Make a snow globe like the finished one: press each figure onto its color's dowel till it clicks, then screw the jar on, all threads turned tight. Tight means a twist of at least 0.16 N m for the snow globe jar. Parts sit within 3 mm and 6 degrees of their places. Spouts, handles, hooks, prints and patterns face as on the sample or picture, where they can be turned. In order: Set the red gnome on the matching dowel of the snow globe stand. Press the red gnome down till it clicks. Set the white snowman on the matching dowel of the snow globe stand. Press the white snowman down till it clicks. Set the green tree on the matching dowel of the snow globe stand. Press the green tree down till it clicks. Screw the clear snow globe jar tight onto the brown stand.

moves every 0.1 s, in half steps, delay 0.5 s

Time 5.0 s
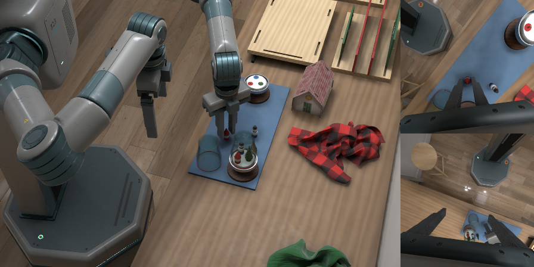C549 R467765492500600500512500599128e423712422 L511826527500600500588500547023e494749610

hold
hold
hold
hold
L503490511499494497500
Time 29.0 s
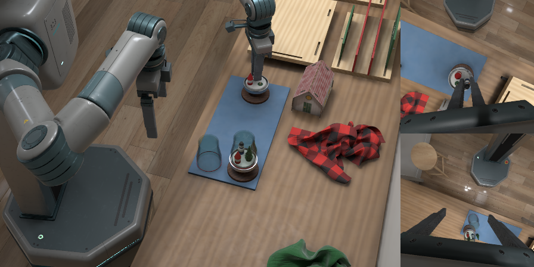C549 R467766492500600500512500599128e423712422 L536816578500600500479500598017e494743653

hold
hold
hold
L499488502
L499476502
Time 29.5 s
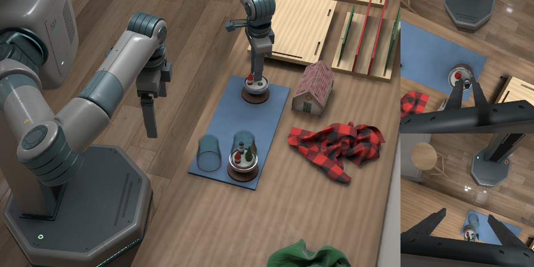C549 R467765492500600500512500599128e423712422 L536815578500600500479500598024e494743653

L499450502
L497430501
L496430498
L495448488500496500506
L494470460500484500500
L491486429500472500500
L488494397500460500500
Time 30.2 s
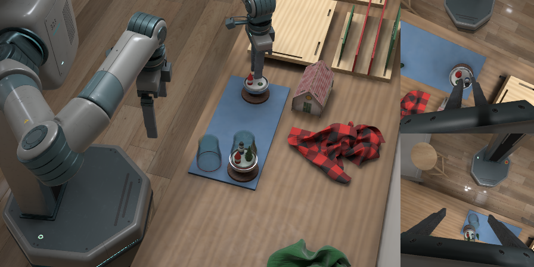C549 R467765492500600500512500599128e423712422 L536812578500600500479500598024e494741653

L486498380500452500500e509492384
L486498371500448500500
L485498369498448499500
L485496369498448499500
L485498370498448499500
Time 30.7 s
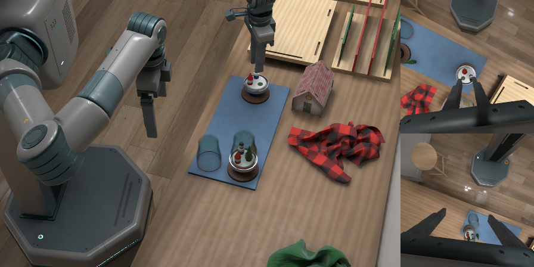C549 R467765493500600500512500599128e423712422 L535802572500600500472500596030e495736648

L485498370498448499500
L485502370498450499500
L484516379499452497500
L485532394501458498500
L490548426499470497500
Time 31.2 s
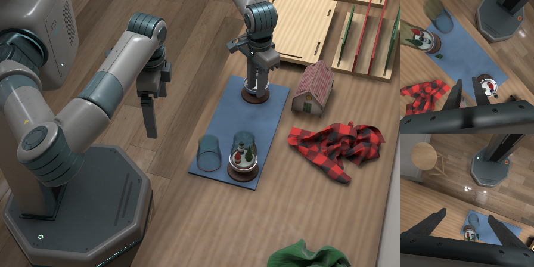C549 R467766492500600500512500599128e423712422 L533802545500600500439500579030e496734622

L494554458498482499500
L497544485
L499530497
hold
hold
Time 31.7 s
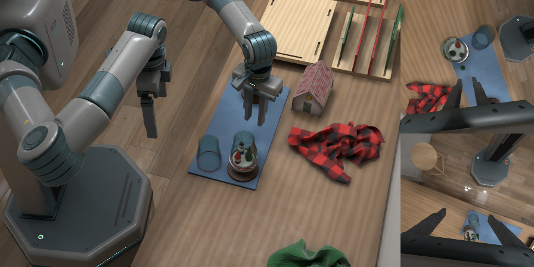C549 R467766492500600500512500599128e423712422 L530804518499600500415499552030e489736593

hold
hold
hold
L498506504
L498516504
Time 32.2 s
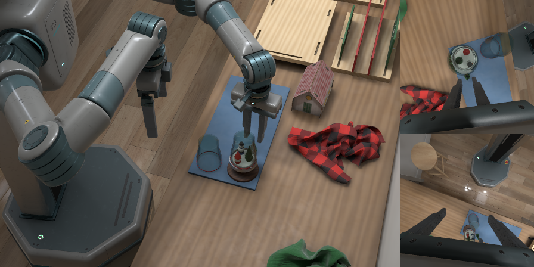C549 R467765493500600500512500599128e423712422 L530813513500600500411500545030e487742587

L498536504
L496552503
L496564503
L496566503500500500497
L498554504
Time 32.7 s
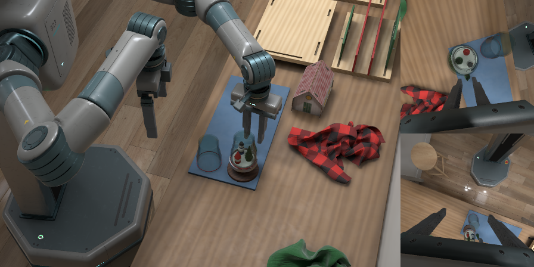C549 R467765492500600500512500599128e423712422 L530814513500600500411500545030e487742587

L498538504501500498497
L499520502
L497508501500500500497
hold
L496500503498500499497
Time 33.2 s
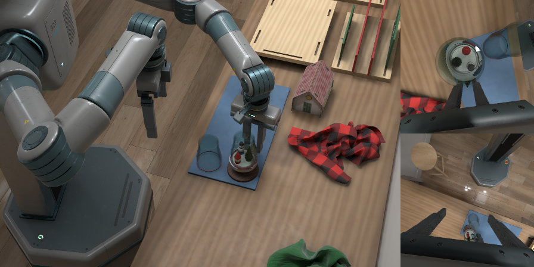C549 R467766492500600500512500599128e423712422 L530826513499600500411500545027e486748586

hold
hold
hold
hold
L499490511500506500500
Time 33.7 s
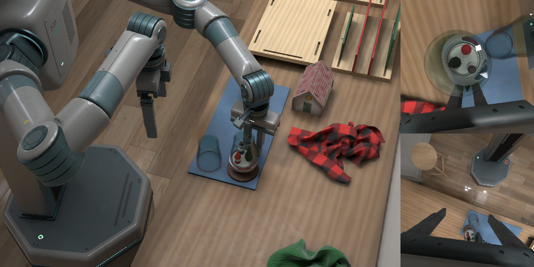C549 R466765492500600500512500599128e423712422 L530830513500600500411500545023e486752585

L500478521500516500500
L505446544500536500500
L506420567500556500500
L510404585500572500500
L511406595500580500500
L512428598502582501500
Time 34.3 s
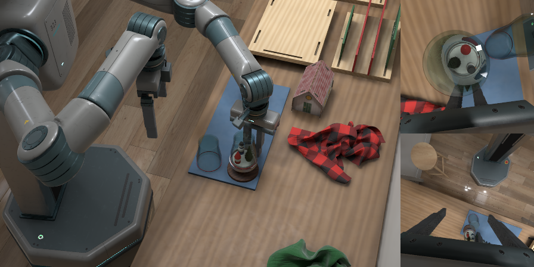C549 R467766492500600500512500599128e423712422 L530830513500600500411500546023e486751586

L512456598501584503500
L511480600501584503500
L511492600502584501500
L511496600500584500500
L512496598500584500500
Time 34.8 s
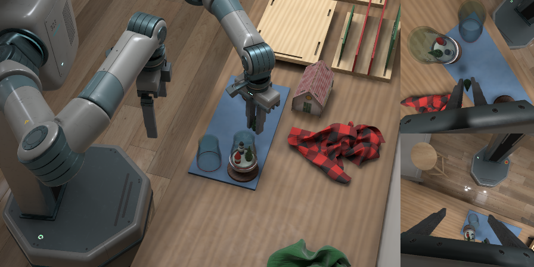C549 R467765492500600500512500599128e423712422 L532815526501600499436501577023e493742603

L512498598500584500500
L513498596502584501500
L512498591502578501500
L510500581502568501500
L507506558500548500500
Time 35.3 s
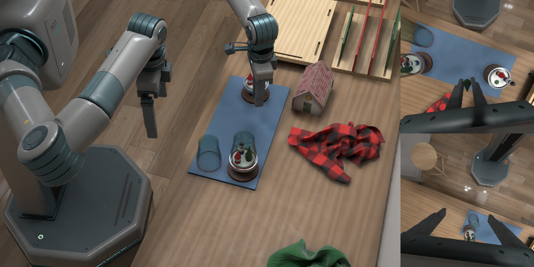C549 R467766492500600500512500599128e423712422 L535809547500600500493500600023e496739624

L501514535500528500500
L500518516
L499518506
L499512502500502500500
L497506501
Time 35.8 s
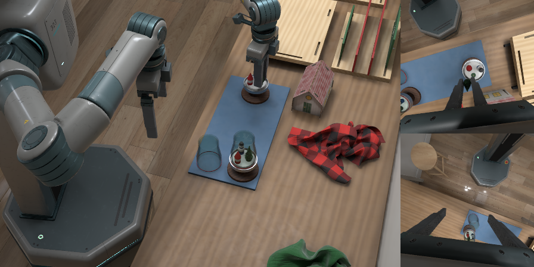C549 R467765492500600500512500599128e422712422 L538809566500600500549500587023e496739641

hold
hold
hold
hold
hold
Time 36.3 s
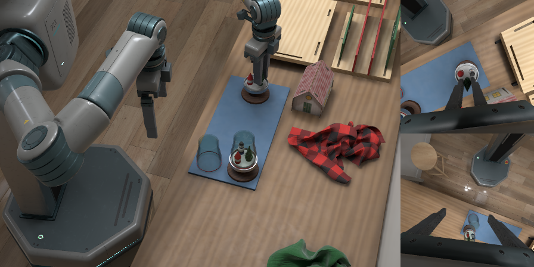C549 R467766492500600500512500599128e422712422 L538813571500600500560500580023e496742645

L498500504
L498504504
L498508504
L498512504
L498512504
L498510504
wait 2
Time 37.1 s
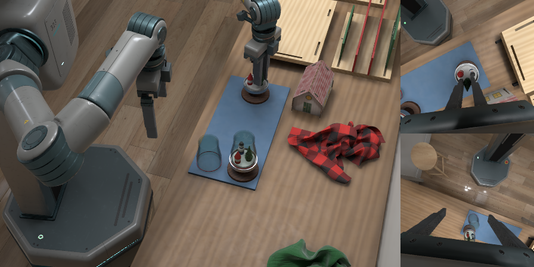C549 R467765492500600500512500599128e422712422 L538814571500600500560500580023e496742645

hold
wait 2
L499498502500500500507
hold
hold
L497494501
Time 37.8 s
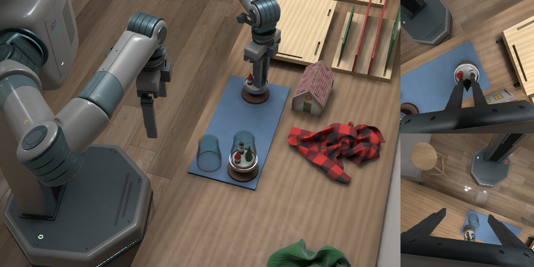C549 R467765492500600500512500599128e422712422 L538816571500600500560500580023e496743645

L497482501
L497464501
L499436502
L498416504
L498418504
L500436504
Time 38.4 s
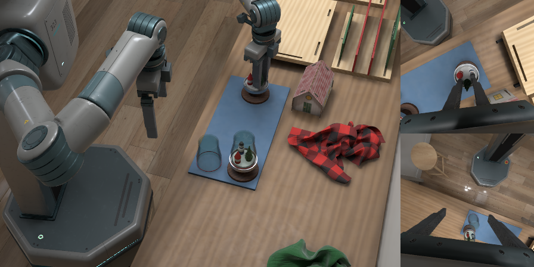C549 R467766492500600500512500599128e423712422 L538816571500600500560500580030e496743645

L500462504
hold
hold
hold
hold
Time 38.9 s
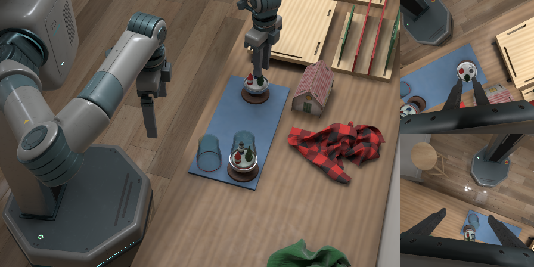C549 R467765492500600500512500599128e422712422 L538802571500600500560500580030e495737645

L501498503500500500470
L503502504
L502506505
L500514504
L498524504
L499534502
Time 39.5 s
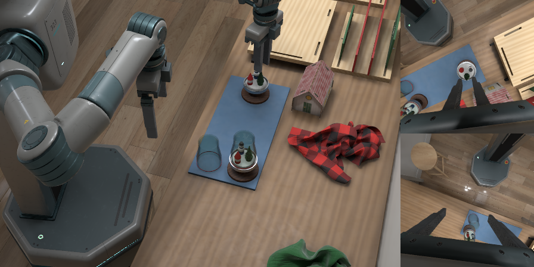C549 R467766492500600500512500599128e423712422 L539799571500600500560500580030e495734645

L499540502
L498550504
L498552504
L498552504
hold
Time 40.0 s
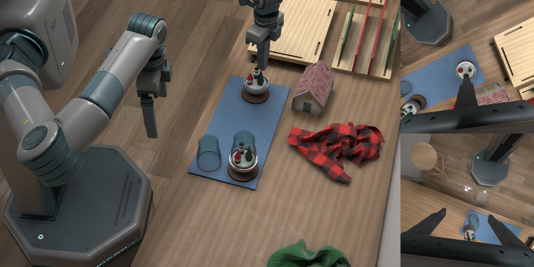C549 R467766492500600500512500599128e422712422 L539801571500600500560500580000e495735645

hold
hold
hold
R513504505500500500460 L497542505
R526516510500500500460 L497530505
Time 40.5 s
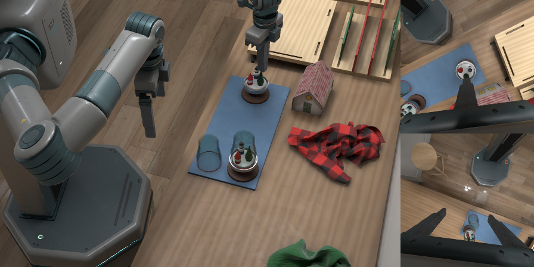C549 R466765492500600500512500599128e423712422 L539802571501600499560500580000e495737645

R555540521500500500460 L497506505e500494500
R581564531500500500484 L495482504502500501500e499478497
R601586540 L495474504499500497500e498478508
R608602544 L494470506495502493540
R604608543 L489476512485506478540
R592614539 L482488520474512465540
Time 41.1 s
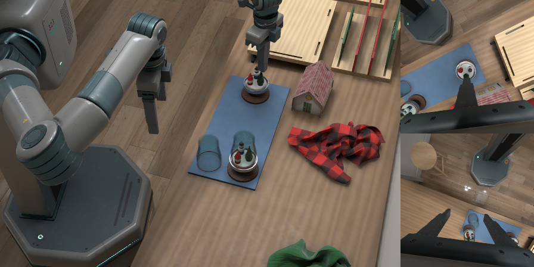C549 R468766493500600500512500599088e424713422 L539802571500600499560501580000e495737645

R566608529 L476494528460518453540
R540592518e534546521 L471494532450520445540
R516566509 L467502532444522444530
R505540503 L463512530441522445500
L462530527442522448500
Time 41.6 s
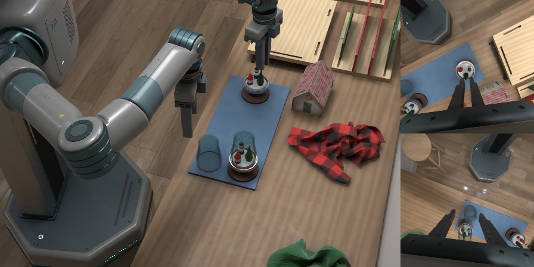C549 R488784500499600500512500599072e440719431 L539799572504600497561500579031e495733649

L462548527445520451500
L468560521456516464500
R497500501 L476560514471512477500
L487546507484506487500
L493530501
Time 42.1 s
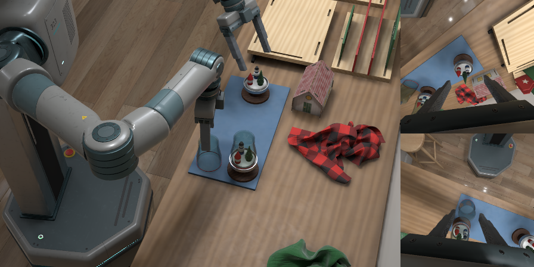C549 R497802504499600500512500599072e448728435 L534799578538584462571500570100e482744685

L496516500
hold
hold
hold
hold
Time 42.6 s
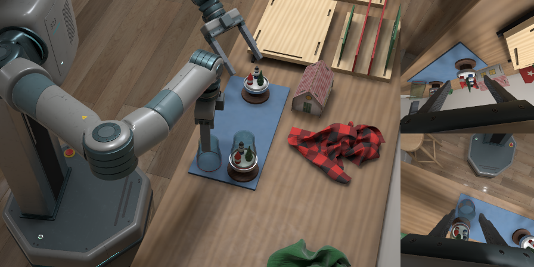C549 R497803504500600500512500599072e448728435 L528810582550558436578500562100e465764704

hold
L499498497
hold
hold
R496498500
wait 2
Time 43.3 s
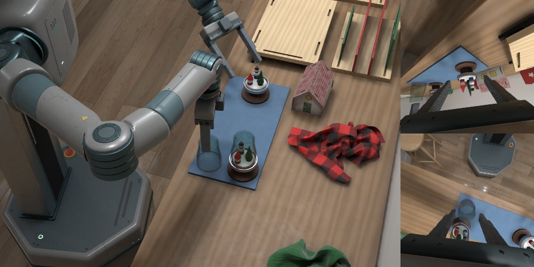C549 R497803504500600500512500599072e448728435 L528812582551557436578500562100e464767705

R498498499
L498500499
R501506498 L501502494
R501516498 L504508489
R501532498 L514518475
R501542498500498500496 L525528463
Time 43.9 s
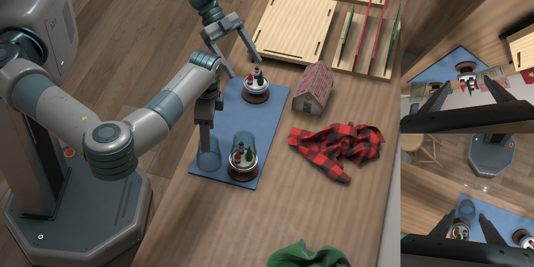C549 R497803504500600500512500599072e448728435 L528812582551557436578500562100e464767705

R498538499 L532536454
R498526499500500500496 L534540450
R497512501 L528534461
R497504501500500500496 L520524472500500500500
L510512485
R497498501500500500496
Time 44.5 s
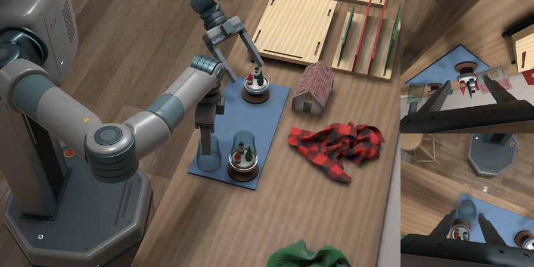C549 R498809504500600500512500599068e448732435 L531816577551557435579500562100e468770699

hold
R497498501500500500496
hold
hold
R502488508500498500500 L498500499500500500496
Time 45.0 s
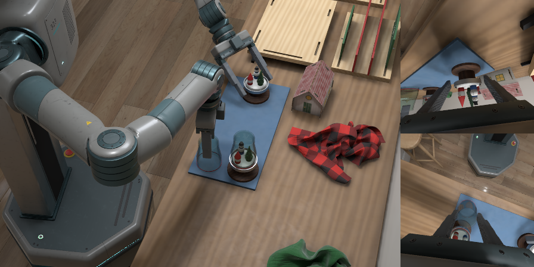C549 R498811504500600500512500599060e448733435 L537822571551557435579500562100e471774693

R511476522500494500500 L499500497
R527446551500486500500 L499500497500500500496
R542420580500478500500e557454570
R555396603500470500500 L499498502500500500496
R559388612498466499500 L499498502
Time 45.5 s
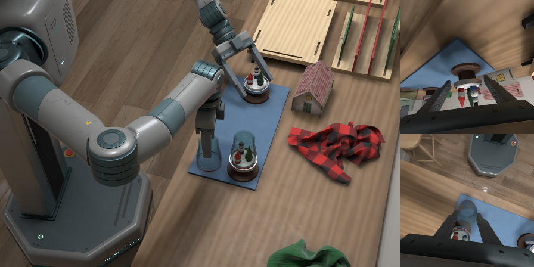C549 R498811504499600500512500599057e448733435 L537822570551557435579500562097e472774693

R561386618499466497500 L499498502500500500496
R562394619501466498500
R562420619501466498500 L496498498500500500496
R561448618501466498500e556480627
R561474618501466498500e550492628 L496498498500500500496
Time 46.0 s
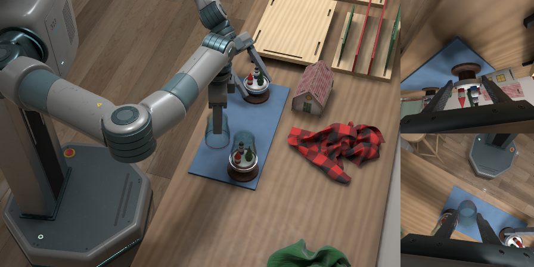C549 R506798518499600500498500600057e457726445 L537822570551557435579500562088e472774692

R561488618501466498500e545502630
R561496618501466498500e541510637 L498498499500500500496
R560502615501466498500e535514640
R555510603501470498500
R546520587502474496500
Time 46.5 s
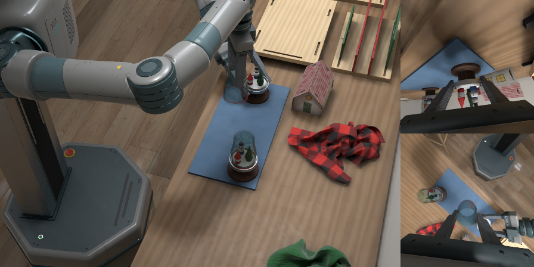C549 R519780543499600500473500596057e470717471 L537822570551557436578500562078e472774692

R531540556502482496500
R517560528
R505570507
R500568500
R498550499 L496498498
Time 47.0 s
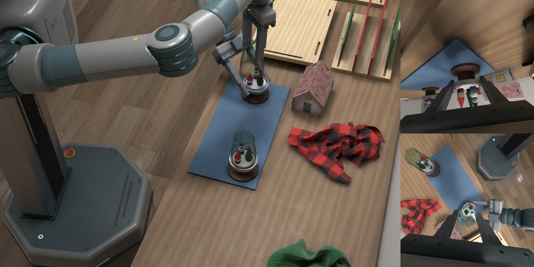C549 R532780567498600500450499587057e478718499 L537822570551557435579501562077e472774692

R498530499
hold
R496504498
hold
hold
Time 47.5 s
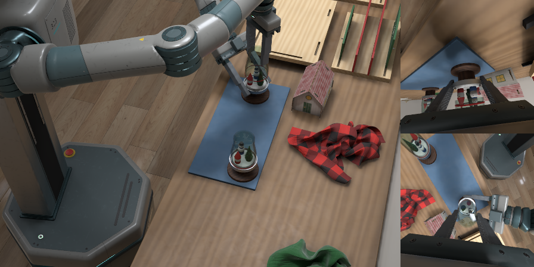C549 R535793573500600500445499584057e480725507 L537822570551557436578501562077e472774692

hold
hold
hold
hold
hold
R496496498 L496498498
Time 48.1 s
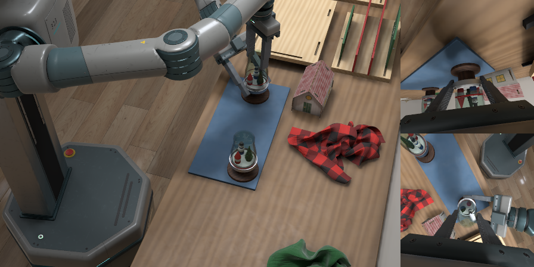C549 R535796573500600500445499584057e481728507 L537822570551557435578501562077e472774692

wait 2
R496498495
R497502494
R497508494
R496512495
R496516498
R496516498
R496514498500502500500
R496508498500510500500
R496504498500540500500
R497502496500576500500
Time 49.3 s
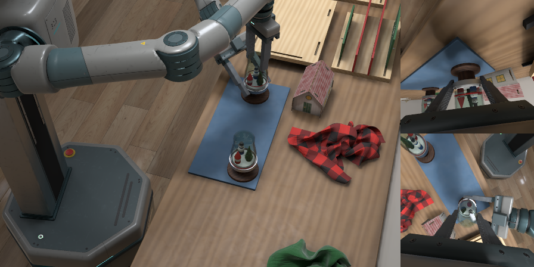C549 R535797572500600500445499584057e481728506 L537822570551557435578501562077e472774692

R497502496500608500500
R497502496500626500500
R497502496500636500500
R497502496499640502500e498490508
R497502496499640502500
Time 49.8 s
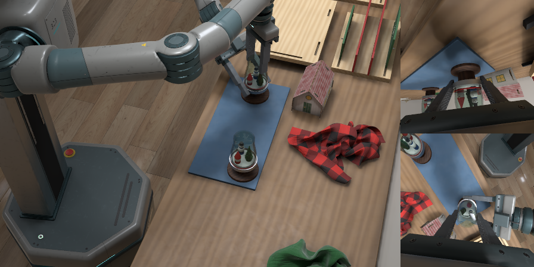C549 R535799572500600500452500587057e481730506 L537822570551557435578500562077e472774692

R497502496499640502500
R497502496499642502500
R497502496499642502500
R497502496499642502500
R497504496499640502500
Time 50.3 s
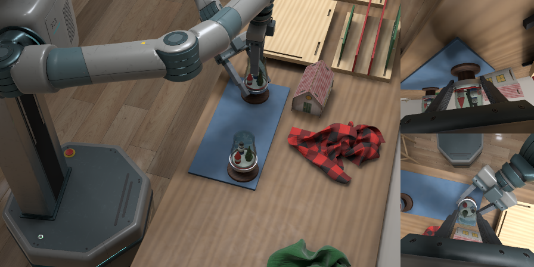C549 R535800573500600500537500593057e481728506 L537822570551557435578501562077e472774692

R497504496499640502500
R496504498499642502500e498488512
R496504498499642502500
R496504498499642502500
R496504498499640502500
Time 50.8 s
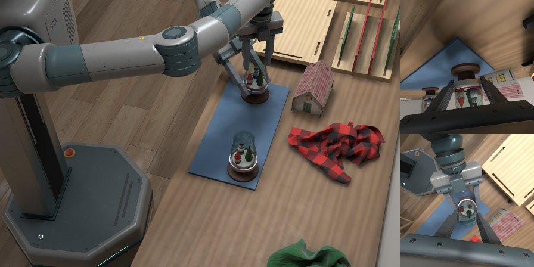C549 R535800573500600501599500517057e480725507 L537822570551557436578501562077e472774692

R496504498499640502500
R496504495500642500500
R497504496500642500500
R497504496500642500500e498482517
R496504498500640500500
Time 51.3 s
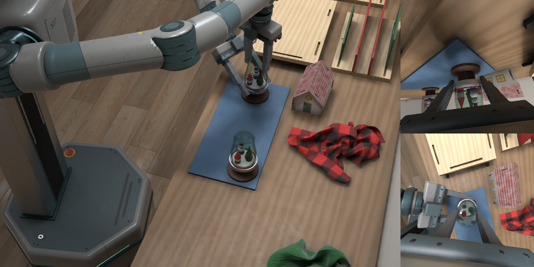C549 R535800573500600500565500424057e480722508 L537822570551557435578501562077e472774692

R496504498500640500500
R497504496499642502500
R497504496499642502500
R497504496499640502500
R497504496499630502500
